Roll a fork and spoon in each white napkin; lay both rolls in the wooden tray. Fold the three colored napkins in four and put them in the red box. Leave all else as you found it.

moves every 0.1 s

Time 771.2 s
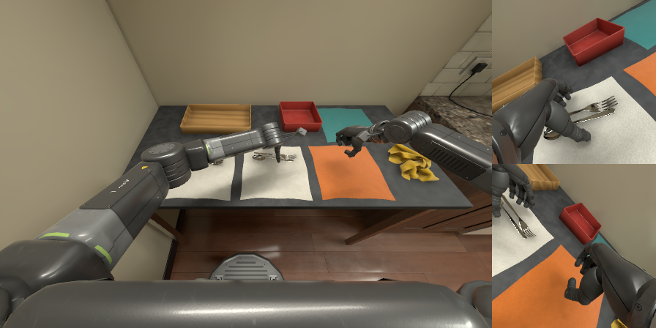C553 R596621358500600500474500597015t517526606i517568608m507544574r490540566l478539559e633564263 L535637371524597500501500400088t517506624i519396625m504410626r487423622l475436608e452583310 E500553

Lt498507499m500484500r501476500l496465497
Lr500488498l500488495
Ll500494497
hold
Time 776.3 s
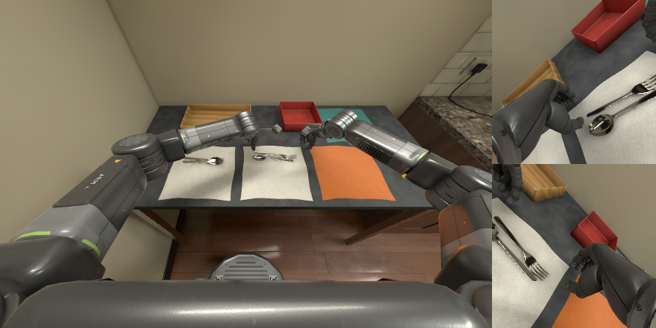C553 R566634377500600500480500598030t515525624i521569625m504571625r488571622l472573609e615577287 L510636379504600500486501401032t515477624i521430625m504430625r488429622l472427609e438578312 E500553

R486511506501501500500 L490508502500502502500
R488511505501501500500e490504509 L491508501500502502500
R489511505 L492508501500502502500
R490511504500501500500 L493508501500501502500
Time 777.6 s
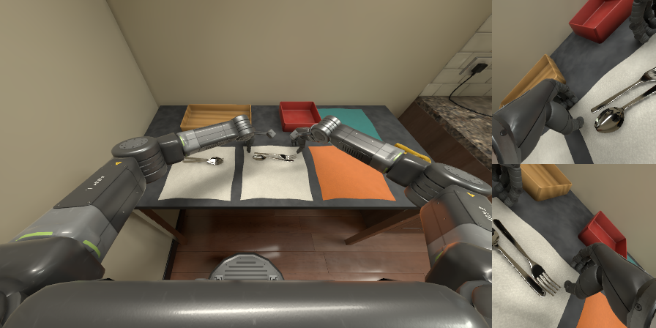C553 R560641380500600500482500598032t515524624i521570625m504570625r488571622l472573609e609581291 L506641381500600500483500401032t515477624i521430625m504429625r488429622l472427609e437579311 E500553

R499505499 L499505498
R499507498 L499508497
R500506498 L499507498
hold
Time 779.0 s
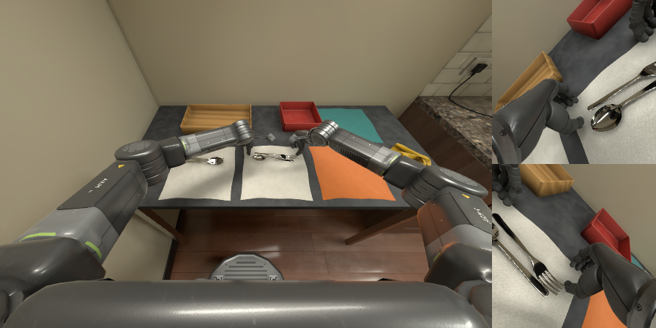C553 R560645380500600500482500598032t515524624i521570625m504570625r488571622l472573609e608583291 L506645380500600500483500401032t515477624i521430625m504430625r488429622l472427609e438582310 E500553

R499503499i501501500
L499502499
Li500499500
Rt500500501
hold
Ri500501501m500501501 Lt500501500
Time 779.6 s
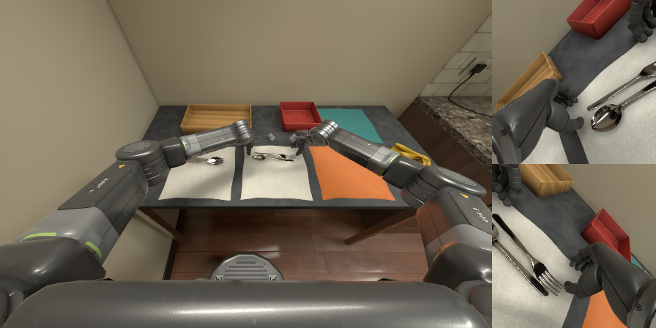C553 R560645380500600500482500598033t515523625i521571625m504570625r488571622l472573609e608583292 L506645381500600500483500401032t515477624i521430625m504430625r488429622l472427609e438582311 E500553

hold
Rt500504500i500498500m500497500r500497500l500497500 Lt500498500i500501500m500502500r500503500l500503500
R500503498t500506500i500494500m500495500r500494500l500495500 Lt500496500i500504500m500504500r500505500l500505500
Rt500507500m500495500l500495500 Lm500504500r500505500l500505500
Rt500507500i500494500m500495500r500494500l500495500 Lt500495500i500504500m500504500r500505500l500505500
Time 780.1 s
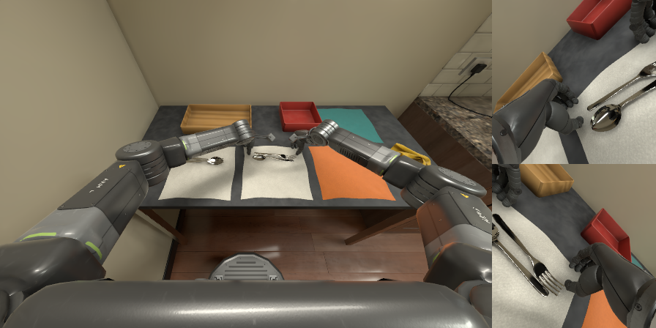C553 R560645380500600500482500598024t515527625i521566626m504566625r488566622l472568609e608583292 L506645381500600500483500401027t515475624i521433625m504433625r488434622l472431609e438582311 E500553

Rt500506500i500494500m500495500r500494500l500495500 Li500504500m500504500r500505500l500505500
R500502498t500507500i500494500m500495500r500494500l500495500 Lt500495500m500504500r500505500l500505500
Rt500507500i500493500m500495500r500494500l500495500 Lt500495500i500504500m500504500r500505500l500505500
Rt500507499i500493499m500495499r500494500l500495500 Lt500494500i500504500m500504500r500505500l500505500
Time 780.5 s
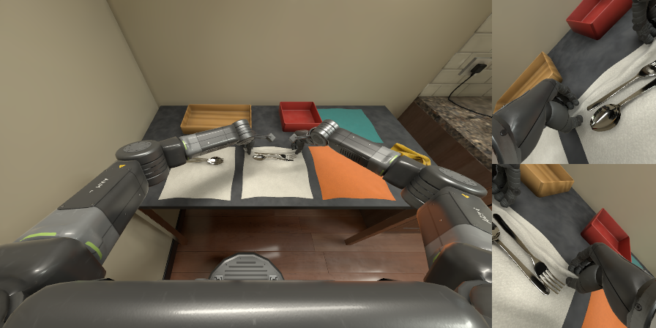C553 R560645380500600500482500598011t515533625i521559626m504560626r488559622l472562609e608583292 L506645381500600500483500401020t515472625i521437625m504438625r488440622l472437609e438582311 E500553

Rt500508499i500493499m500495500r500494500l500495500 Lt500494499i500504500m500504500r500505500l500505500
Ri500494499m500495500r500494500l501495500 Lt501493499i500504500m500504500r500505500l501505500
Rt500505500i500495500m500495500r500494500l501495500 Lt501494499i500504500m500504500r500505500l501506500
R500502499t500506500i500496500m500495500r500494499l500495500 Lt500495500i500504500m500504500r500505500l500505500
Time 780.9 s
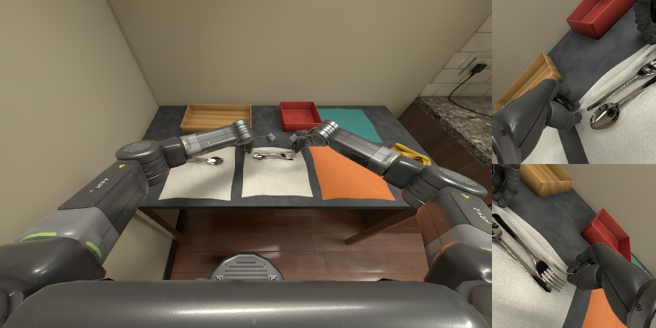C553 R560645380499600500482500598000t514539625i522552625m504554625r487552622l472556609e608583292 L506645381500600500483500401009t515467624i521442625m504443625r488445622l472443609e438582311 E500553

Rt501507500i499494499m500495500l500495500 Lt500496500i500504500m500504500r500505500l500505500
Rt501502499m500495500l500495500 Lt500496500i500504500m500504500r500505500l500505500
R500503499t502516494i498490496m500496498r500499500 L498503499t500495500i500504500m500504500
Rt504532487i498482492m501491495 Lt500495500i500504500m500505500
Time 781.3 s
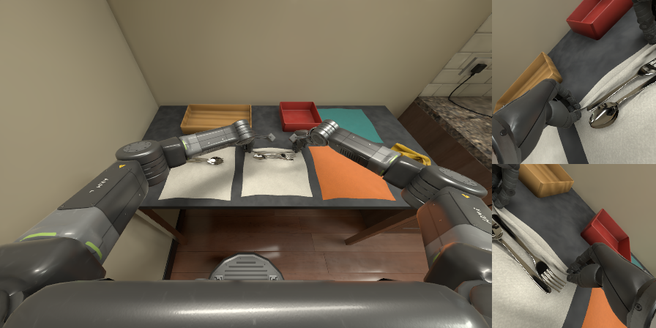C553 R560645380499600500482500598000t514539626i521551626m504549626r487547621l472550609e608583292 L506645381500600500483500401000t515462625i521448625m504448625r488452622l472450609e438582311 E500553

Rt506542480i497477489m501489494 Lt500494500i500504500m500505500
L497503500t500493500i500505499
L497503500t500495499i500502499m500501499
Rt505540480 L497503499t502482493i499510496m500505497
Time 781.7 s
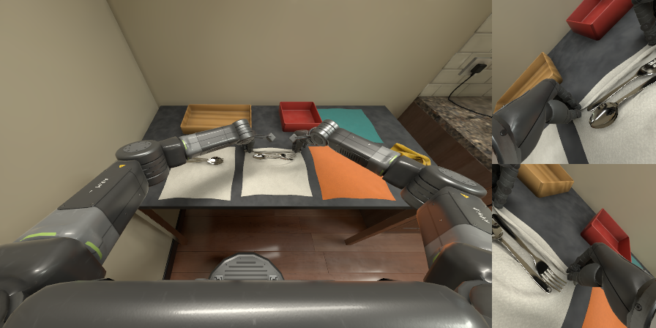C553 R560645380499600500482500598000t515542626i522551626m502548625r487547621l472549609e608583292 L506645381500600500483500401000t515461626i521448626m504451626r488453622l472451609e438582311 E500553

Lt503469486i498517493m501509496
L497502500t505461479i497522490m501511494
hold
Li497521490
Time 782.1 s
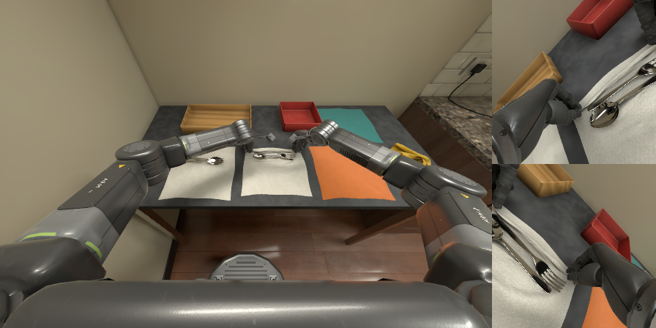C553 R560645380499600500482500598000t515542626i522551626m502548625r487547621l472549609e608583292 L506645381500600500483500401000t516460625i522449626m507451626r488453622l472451609e438582311 E500553

hold
hold
Lt504462480
L498502499
hold
hold
hold
L498503499
hold
L498502499
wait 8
R500501498501501499500 L498500499501500500500
R500499498502501499500 L498498498502500500500
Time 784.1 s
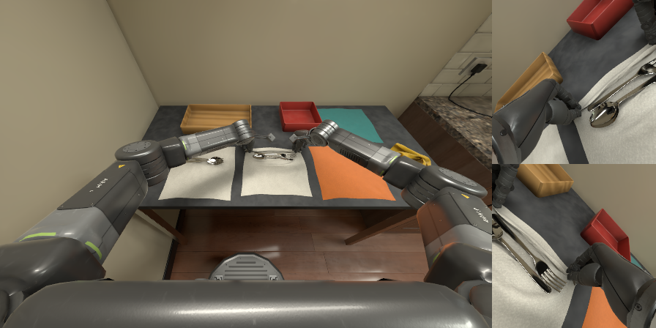C553 R560645380500600501482499598000t515542626i522551626m502548625r487547621l472549609e608583291 L506645381500600501483501401000t516460625i521449626m508451626r488453622l472451609e438582311 E500553

R500496498502500500500 L498496498503500500500
R500494498503500500500 L499494498503500500500
R500492498503500500500 L499492498503500500500
R499491497503500500500 L498491497503500500500
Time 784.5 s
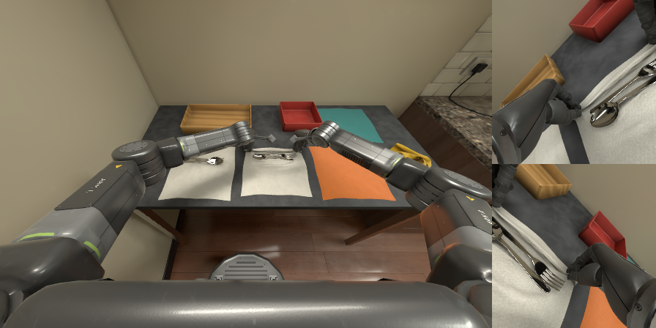C553 R560643379500600505482495598000t515542626i522551626m502548625r487547621l472549609e610583290 L506643380500600504483504402000t516460625i521449626m508451626r488453622l472451609e436582310 E500553

R499490498504500500500 L498491497504500500500
R499491498504500500500 L498490497504500500500
R500490498505500500500 L499490497505500500500
R500490497505500500500 L499490497505500500500
